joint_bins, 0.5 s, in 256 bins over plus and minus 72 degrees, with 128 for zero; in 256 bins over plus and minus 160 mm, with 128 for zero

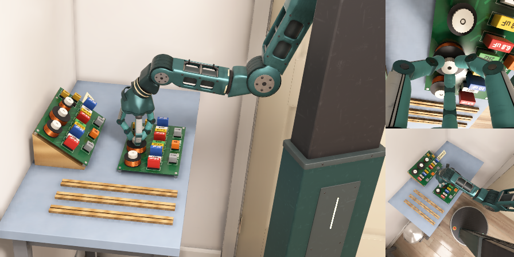R joints -69 11 86 -14 -60 -157, 259 394 54, 0 0 -100, -66 -75 0, 19, tips 0 -18 152, 15 9 152, -16 9 152. Torso joints 830. Base. Camera -1089 795 949, 79 -33 -52, -35 -93 7

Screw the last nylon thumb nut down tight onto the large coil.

123 131 122 105 117 169 7 128 128 128 128 128 128 127 128 128 128 128 128 128
